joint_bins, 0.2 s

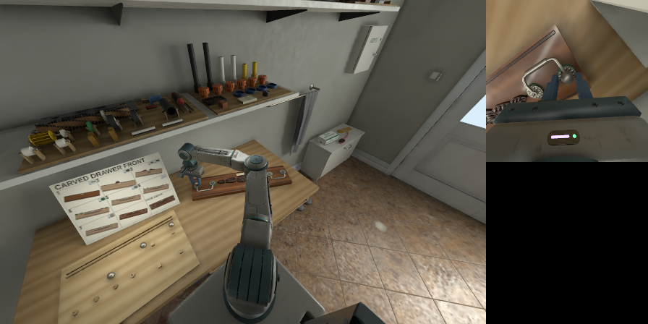R joints 53 92 89 86 -91 89 -91, 631 -121 58, -1 1 -100, 83 55 -1, 32. Torso joints 594. Base. Camera -14 94 773, 55 -50 -67, -67 -74 0

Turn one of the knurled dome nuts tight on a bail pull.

128 125 127 128 132 127 45 74 125 128 128 128
